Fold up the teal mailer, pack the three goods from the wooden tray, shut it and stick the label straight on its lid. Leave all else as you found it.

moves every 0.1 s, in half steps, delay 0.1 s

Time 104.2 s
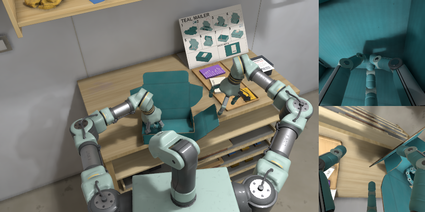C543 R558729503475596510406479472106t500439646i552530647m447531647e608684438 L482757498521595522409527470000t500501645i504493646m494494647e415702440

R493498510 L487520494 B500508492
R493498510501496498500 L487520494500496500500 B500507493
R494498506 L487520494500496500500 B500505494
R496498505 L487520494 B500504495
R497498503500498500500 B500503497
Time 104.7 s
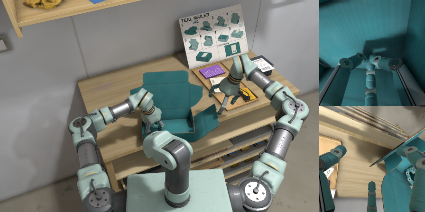C543 R558729504475596510406479472106t500439646i552530647m447531647e604684436 L482757498521595523409527469000t500501645i504493646m494494647e413702442

R497498503 L489520494498498499500 B500502498
hold
hold
hold
L499504497500502500500
L499508497
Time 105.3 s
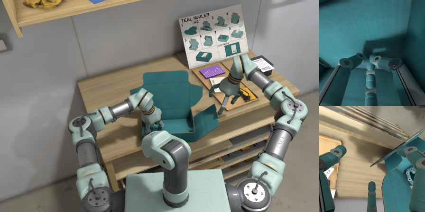C543 R558729504475596510406479472106t500439646i552530647m447531647e604684436 L482757498521595522409527469000t500501644i504493646m494494647e413702442

L499514496
L499518496499504497500
hold
hold
hold
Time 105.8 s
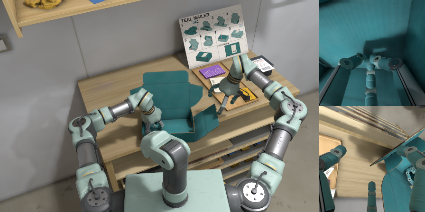C543 R557729504475596510406479472106t500439646i552530647m447531647e604684436 L482757498521595522409527470000t500502645i504493646m494494647e413702442

hold
R502516473500508500500
R509536446500518500500
R513550424500526500500
R516556417500528500500
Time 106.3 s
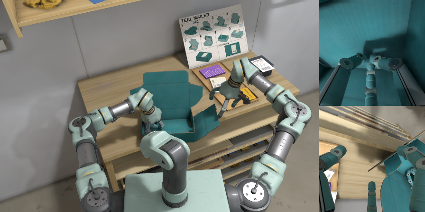C543 R559733498476596512405479479102t500439646i548526647m447531647e610687432 L482757497521595522409527470000t500502645i504493646m494494647e413702442

R510558413499528502500i505505500
R510558415500528500500
R497554422500526500500
R478548430500524500500
R448534452
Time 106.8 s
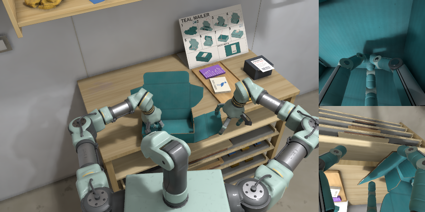C543 R560745482479596517402479497106t500439646i553531647m447531647e621695422 L482757497522595522409528470000t500502645i504493646m494494647e413702442

R427520473500510500500
R427506485506508502500
R438496489514512502500
R454492488520516504500
R458490487523518505500
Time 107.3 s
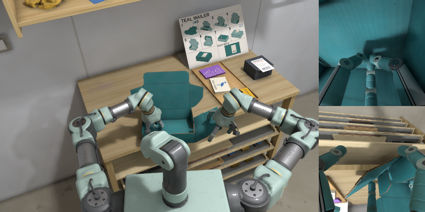C543 R548747478480595524403478504106t500439646i553531647m447531647e618698425 L482757497522595522409528470000t500502645i504493646m494494647e413702442

R450488484529522507500
R439488481533526508500
R425488479531528508500
R424486480527526508500
R440484490524518503500
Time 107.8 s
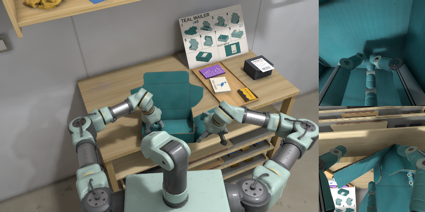C543 R536745475481587546405472515106t500439646i553531647m447531647e614701429 L482757497522595522409528470000t500502645i504493646m494494647e413702442

R463480499521512500500
R482476505516506497500
R491472510510502495500e485474514
R494470513504498493500
R494468513502498492500
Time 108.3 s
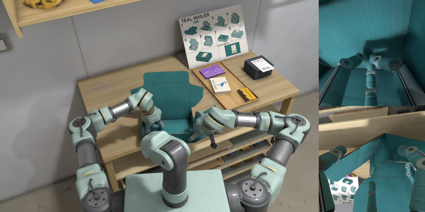C543 R531740476485582555406472517107t500439646i553531647m447531647e609698433 L482757497522595522409528470000t500502645i504493646m494494647e413702442

R495476509
hold
hold
hold
hold
R479498500499498502500t500501500i499499500m501499500
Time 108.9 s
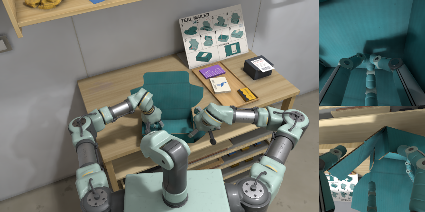C543 R531737477487582555405474516107t500439646i553531647m447531647e608695434 L482757497522595522409528470000t500502645i504493646m494494647e413702442

R460498500501496504500t500503500i497498500m503498500
R450500499502494507500t500506500i496497500m505497500
R450504499501492509500t500514500i486492500m515492500
R456512499501490509500t500523498i473485497m527485497
R463518499501490509500t500523497i471484495m528484495
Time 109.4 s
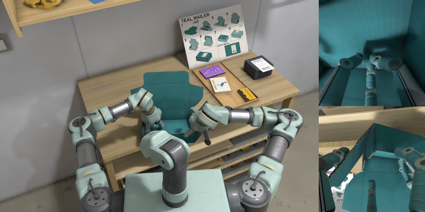C543 R523738477481581555406470512078t500452646i542523647m461523647e603698437 L482757497522595522409528470000t500502645i504493646m494494647e413702442

R468522501504490508500t500517497i477487495m521488495
R472522502502490507500t500505500i488495498m506497499
R480522504498490506500t500496501i500502500m495503502 Lt500475481
R483520507492490504500t500496502i505505502m490506503
R489518509487490500500t500489502i515511503m481510503
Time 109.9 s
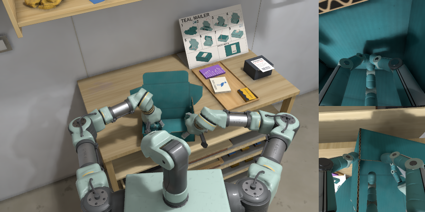C543 R518742477474581553406466506051t500461645i528515644m474515645e602703437 L483757498522595522409528470000t500501644i504493646m494494647e413702442

R491514508485490500500t500498501i509506502m490506502
R496512505488492498500t500494500i509506501m490505501
R499508504490494499500t500499500i502501500m498501500
R502510501495492496500t500500501
R503512499498488493500t500500501
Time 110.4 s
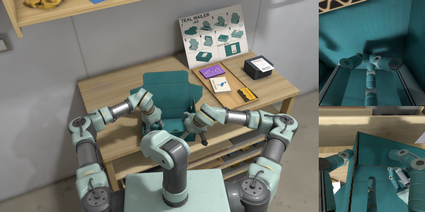C543 R517745478472585545406467503074t500453647i538522647m462522647e602704438 L483757498522595522409528470000t500501644i504493646m494494647e413702442

R503512497499486489500t500509499i490494498m511494498
R503510497502482488500t500518496i478487494m522487494
R504508495503478484500t500527492i469482487m531482487e499482504
R502506492504472480500t500526492i473485488m526485488
R503504490505468477500t500500501i509506504m487507505
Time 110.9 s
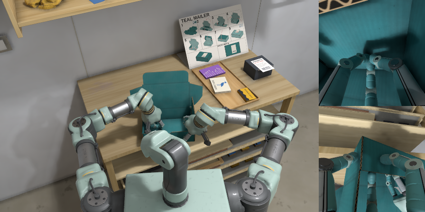C543 R519748477474587542404475492035t500465645i522512642m486508639e602703438 L483757498522595522409528470000t500501644i504493646m494494647e413702442

R500502492506464473500t500499502i513508506m480512510
R501504490505460470500t500497502i517509506
R503504490505458470500t500499502i506503502
R505504491505458472500t500501501i499500500
R504504493505458472500i497498499
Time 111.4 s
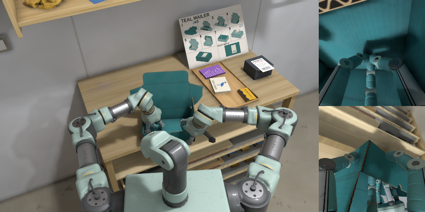C543 R520749475480590540406493467056t500464647i533519647m471517646e600697439 L483757498522595522409528470000t500501644i504493646m494494647e413703442

R506502495502458473500t500501499
R505500497502456473500
R506498500502456473500
R506498500500456473500
R506496502501456475500
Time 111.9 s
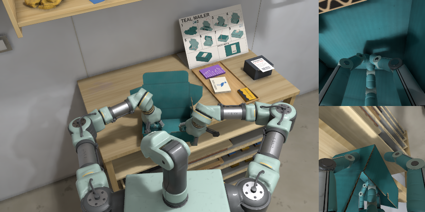C543 R521749475485592536420510440054t500465647i531517646m470518647e599692440 L483757498522595522409528470000t500501644i504493646m494494647e413703442

R507494504501456475500t500499500i501501500m499501500
R506494508503454476500m499501500
R508496509503454476500t500497500i502502500m498502500e493468502
R509496511505454477500t500497500i502501500m499503500
R510500516505456477500t500501500i499500500m502502500
